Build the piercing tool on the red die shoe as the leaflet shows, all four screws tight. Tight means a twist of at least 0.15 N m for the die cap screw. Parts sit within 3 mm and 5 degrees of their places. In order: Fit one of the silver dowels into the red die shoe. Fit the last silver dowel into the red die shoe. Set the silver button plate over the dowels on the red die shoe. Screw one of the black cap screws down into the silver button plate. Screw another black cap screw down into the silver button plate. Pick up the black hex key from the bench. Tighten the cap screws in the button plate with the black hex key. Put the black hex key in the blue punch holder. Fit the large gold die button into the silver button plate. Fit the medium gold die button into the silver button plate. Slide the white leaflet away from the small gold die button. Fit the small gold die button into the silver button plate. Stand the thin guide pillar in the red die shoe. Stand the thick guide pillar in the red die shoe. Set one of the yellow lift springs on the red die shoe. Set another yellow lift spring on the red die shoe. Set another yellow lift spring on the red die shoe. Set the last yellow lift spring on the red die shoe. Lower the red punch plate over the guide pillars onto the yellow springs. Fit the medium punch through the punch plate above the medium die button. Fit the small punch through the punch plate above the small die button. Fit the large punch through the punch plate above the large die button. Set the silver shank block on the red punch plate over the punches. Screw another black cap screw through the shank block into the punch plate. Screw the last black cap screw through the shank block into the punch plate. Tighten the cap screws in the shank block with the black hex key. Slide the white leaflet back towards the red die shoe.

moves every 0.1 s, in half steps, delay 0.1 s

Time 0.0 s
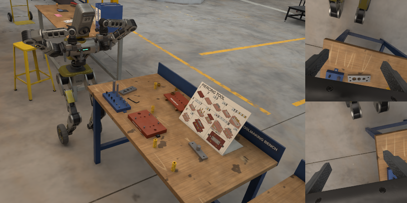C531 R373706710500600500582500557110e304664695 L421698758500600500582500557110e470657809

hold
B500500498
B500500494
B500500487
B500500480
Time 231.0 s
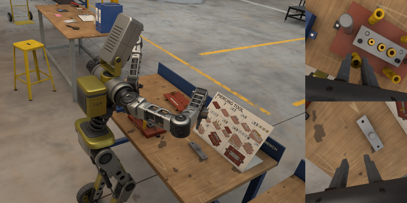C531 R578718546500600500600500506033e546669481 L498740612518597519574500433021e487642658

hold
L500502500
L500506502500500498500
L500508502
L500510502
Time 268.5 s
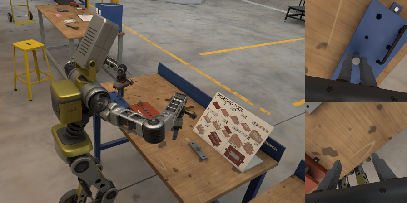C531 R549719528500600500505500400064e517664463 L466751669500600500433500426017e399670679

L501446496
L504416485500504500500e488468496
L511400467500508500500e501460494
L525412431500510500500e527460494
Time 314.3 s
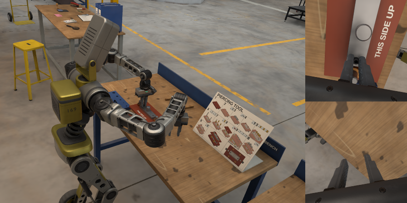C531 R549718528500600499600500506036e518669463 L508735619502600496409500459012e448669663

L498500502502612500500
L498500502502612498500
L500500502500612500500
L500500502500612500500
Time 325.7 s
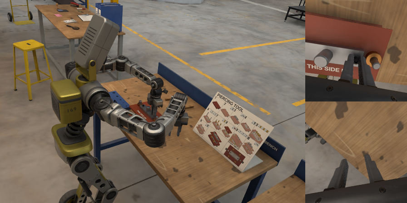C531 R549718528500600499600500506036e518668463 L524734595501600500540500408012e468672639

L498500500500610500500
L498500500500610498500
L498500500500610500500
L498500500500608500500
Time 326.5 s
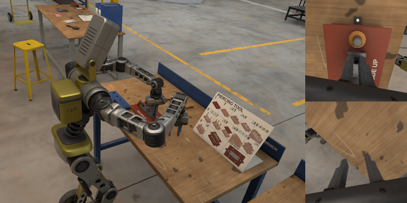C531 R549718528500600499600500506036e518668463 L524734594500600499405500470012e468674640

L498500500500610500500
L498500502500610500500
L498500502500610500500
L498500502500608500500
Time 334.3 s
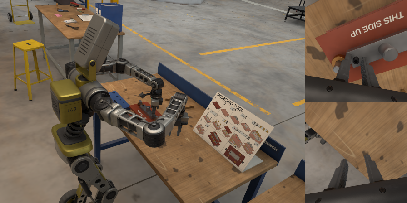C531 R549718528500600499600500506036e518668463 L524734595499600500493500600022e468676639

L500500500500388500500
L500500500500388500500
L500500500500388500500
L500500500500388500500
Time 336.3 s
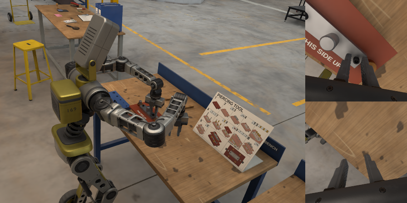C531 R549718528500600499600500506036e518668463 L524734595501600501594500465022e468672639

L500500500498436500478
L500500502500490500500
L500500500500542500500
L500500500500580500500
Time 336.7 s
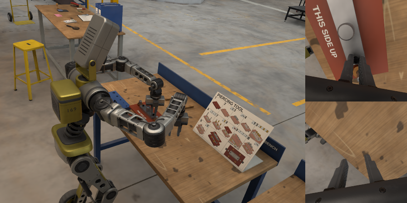C531 R549718528500600499600500506036e518668463 L524734595500600501600500507012e468672639

L500500500500602500500
L498500500502610500500
L498500500502612500500
L498500500500612500500
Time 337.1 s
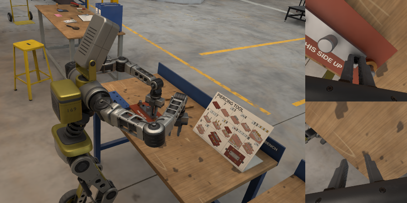C531 R549718528500600499600500506036e518668463 L524735595501600501580500440012e468673639

L498500500500612500500
L498500500500612500500
L498500500500612500500
L498500500500612500500
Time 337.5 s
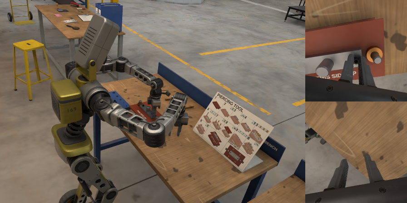C531 R549718528500600499600500506036e518668463 L524735595501600500507500400012e467674640

L498500500500612500500
L498500500502612500500
L498500502502612500500
L498500502500612500500
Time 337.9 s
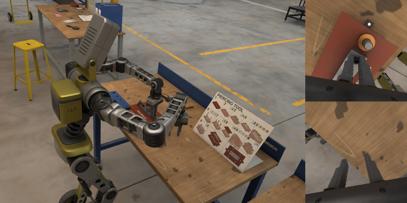C531 R549718528500600499600500506036e518668463 L524735594501600499429500429012e467675640

L498500502500612500500
L498500502500612500500
L498500502502612500500
L498500502502612500500
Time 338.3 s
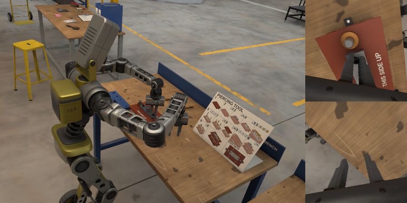C531 R549718528500600499600500506036e518668463 L524735594500600499400500508012e467675640

L498500502500612500500
L500500502500612500500
L500500502502612500500
L500500502502610500500
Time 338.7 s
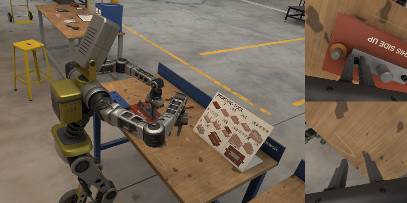C531 R549718528500600499600500506036e518668463 L524735594499600499441500580012e468676640

L500500502500608500500
L500500502500590500500
L500500502502566500500
L500500500500538500500
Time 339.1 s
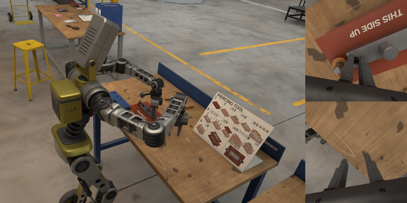C531 R549718528500600499600500506036e518668463 L524735595499600500515500599012e468676639

hold
hold
hold
L500500500500474500510
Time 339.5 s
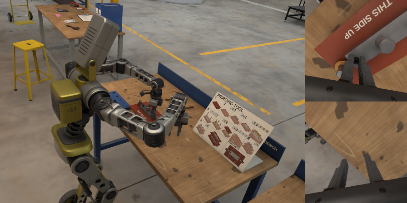C531 R549718528500600499600500506036e518668463 L524735595499600500531500595012e468676639

L500500500500444500500
L500500500500418500500
L500500500500398500500
L500500500500390500500
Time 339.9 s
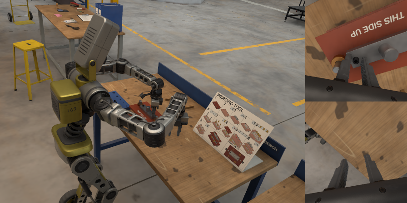C531 R549718528500600499600500506036e518668463 L524735595499600500493500600022e468676639

L500500500500388500500
L500500500500388500500
L500500500500388500500
L500500500500388500500
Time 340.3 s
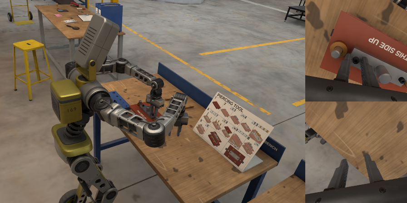C531 R549718528500600499600500506036e518668463 L524735595499600500420500561022e468676639

L500500500500388500500
L500500500500388500500
L500500500500388500500
L500500500498388500500
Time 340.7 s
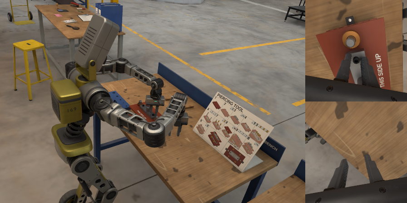C531 R549718528500600499600500506036e518668463 L524735595500600499402500479022e468675640

L500500500500388500500
L500500500500388500500e498490502
L500500498500388500500
L500500500500388500500
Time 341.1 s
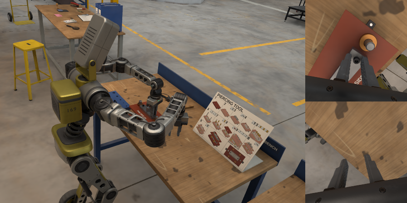C531 R549718528500600499600500506036e518668463 L524735595500600499452500412022e467674640

L500500500500388500500
L500500500500388500500
L500500500500388500500
L500500500500388500500
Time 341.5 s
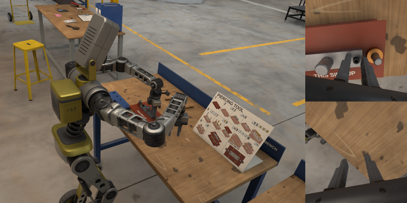C531 R549718528500600499600500506036e518668463 L524735595501600500535500406022e468673640

L500500500500388500500
L500500500500388500500
L500500500500392500500
L500500500500410500500
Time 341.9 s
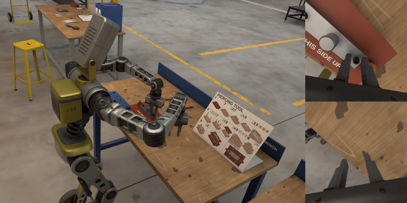C531 R549718528500600499600500506036e518668463 L524735595501600501594500465022e468673639

L498500500500438500478
L498500500500490500500
L500500500500540500500
L500500500500580502500
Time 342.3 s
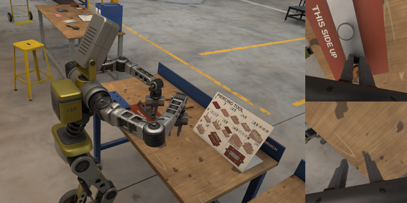C531 R549718528500600499600500506036e518668463 L524735595500600501600500507012e468672639

L500500500500604502500
L500500500500610500500
L500500500500612500500
L500500500500612500500
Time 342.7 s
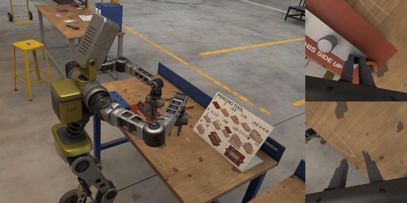C531 R549718528500600499600500506036e518668463 L524735595500600501580500440012e468673639

L500500500500612500500
L500500500500612500500
L500500500500612500500
L500500500500612500500
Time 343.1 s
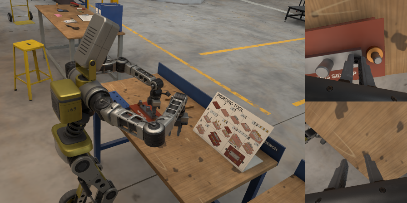C531 R549718528500600499600500506036e518668463 L524735595501600500507500400012e468674640

L500500500500612500500
L500500500500612500500
L500500500500612500500
L498500500500612500500
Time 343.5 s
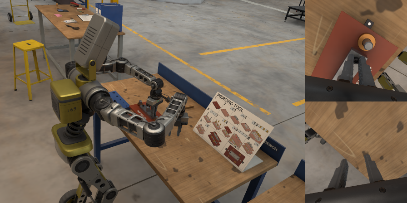C531 R549718528500600499600500506036e518668463 L524735595500600499429500429012e468675640

L498500500500612500500
L498500500500612500500
L498500500500612500500
L498500500500612500500
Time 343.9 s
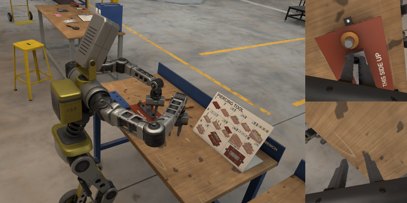C531 R549718528500600499600500506036e518668463 L524735595500600499400500507012e468675640

L498500500500612500500
L498500502500612500500
L498500502500612500500
L500500502500612500500
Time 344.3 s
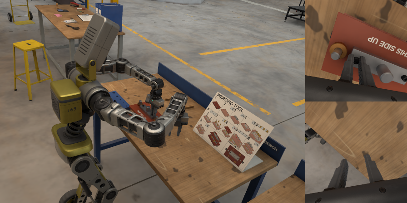C531 R549718528500600499600500506036e518668463 L524735595499600500440500580012e468675639

L500500502500608500500
L500500502500590500500
L500500502500568500500
L498500502500538500500
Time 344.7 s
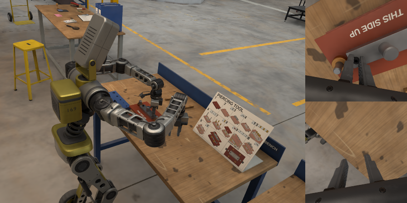C531 R549718528500600499600500506036e518668463 L524735595499600500515500599012e468676639

hold
hold
L500500500500472502510
L500500500500442502509
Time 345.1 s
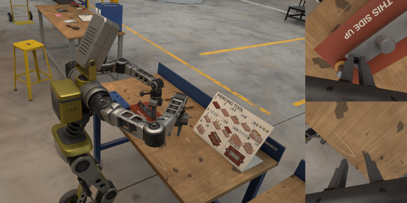C531 R549718528500600499600500506036e518668463 L524735595500600500531500595012e468676639

L500500500500416500500
L500500500500398500500
L500500500500390500500
L500500500500388500500
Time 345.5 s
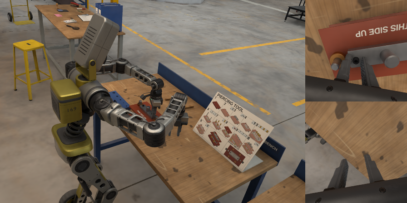C531 R549718528500600499600500506036e518668463 L524735595499600500472500596021e468676639

L500500500500388500500
L500500500500388500500
L500500500500388500500
L500500500500388500500
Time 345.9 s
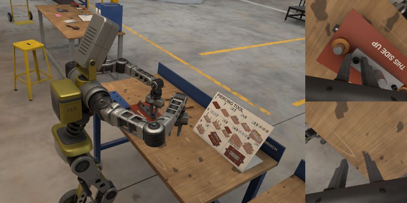C531 R549718528500600499600500506036e518668463 L524735595500600499409500542021e468676640

L500500500500390500500
L500500500500390500500
L500500500500388500500
L500500500500388500500
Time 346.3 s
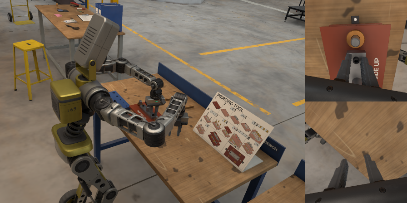C531 R549718528500600499600500506036e518668463 L524735595500600499409500459021e468675640

L500500500500388500500
L500500500500388500500
Re500502500 L500500500500388500500e500490500
L500500500500388500500
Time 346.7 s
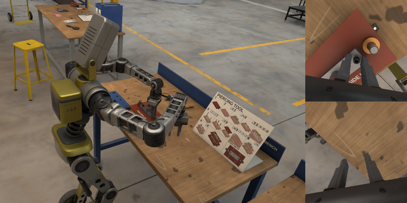C531 R549718528500600499600500506036e518668463 L524735595500600500471500404021e468675640

L500500498500388500500
L500500500500388500500
L500500500500388500500
L500500500500388500500
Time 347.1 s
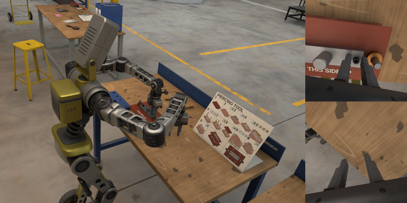C531 R549718528500600499600500506036e518668463 L524735595500600500554500416021e468673639

L500500500500388500500
L500500500500392500500
L498500500500410500500
L498500500500438500479
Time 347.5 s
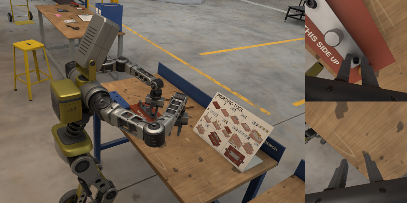C531 R549718528500600499600500506036e518668463 L524735595500600501599500484021e468673639

L500500500500490500500
L502500500500540500500
L500500500500580500500
L500500500500602500500
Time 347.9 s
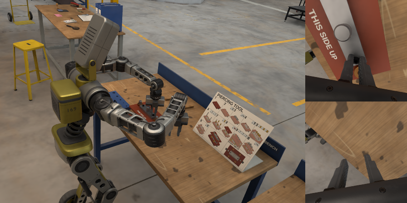C531 R549718528500600499600500506036e518668463 L524735595500600501600500496012e468673639

L500500500500610500500
L500500500500612500500
L500500500500612498500
L500500500500612498500
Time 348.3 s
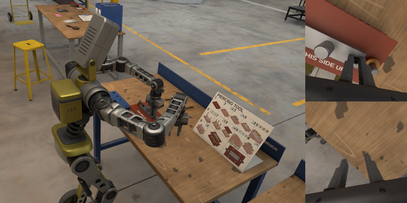C531 R549718528500600499600500506036e518668463 L524735595500600500566500425012e468673639

L500500500500612500500
L500500500500612500500
L500500500500612500500
L500500500500612500500
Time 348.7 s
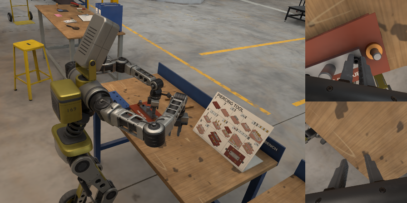C531 R549718528500600499600500506036e518668463 L524735595500600500486500401012e468674639

L500500500500612500500
L500502500498612500500
L500502500498612500500
L500502500500612500500
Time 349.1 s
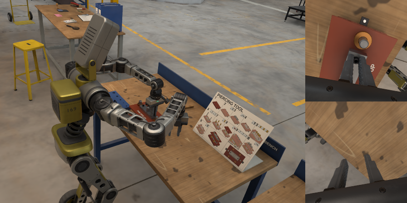C531 R549718528500600499600500506036e518668463 L524735595500600499416500446012e468675640

L500502500500612500500
L500502500500612500500
L500502500500612500500
L500502500500612500500
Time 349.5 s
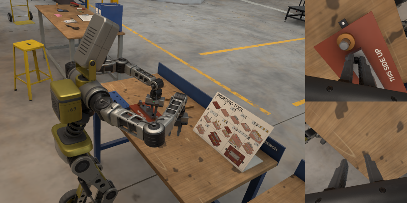C531 R549718528500600499600500506036e518668463 L524735595500600499404500528012e468675639

L500502502500612500500
L500502502500612500500
L500502502500612500500
L500502502500610500500
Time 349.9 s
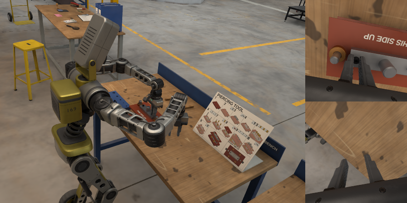C531 R549718528500600499600500506036e518668463 L524735595499600500459500591012e468676639

L500502502500592500500
L500502502500568500500
L500502502500538500500
hold
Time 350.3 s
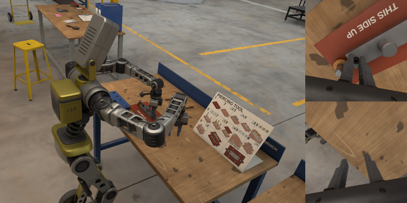C531 R549718528500600499600500506036e518668463 L524735595499600500526500597012e468676639

hold
L500502500502500500510
hold
hold
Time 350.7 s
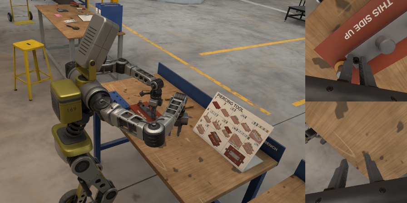C531 R549718528500600499600500506036e518668463 L524735594499600500531500595022e468676639

hold
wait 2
L500484502500490500500
L499466504500476502506
L491456509500448502500
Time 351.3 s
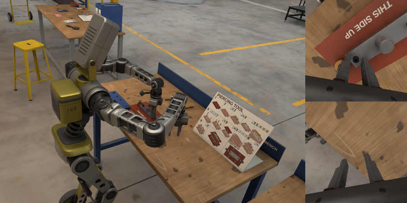C531 R549718528500600499600500506036e518668463 L524733595499600500526500597022e468675639

L481458515500420502500
L472466526500406502500
L462474535499400504500
L455482542497398504500
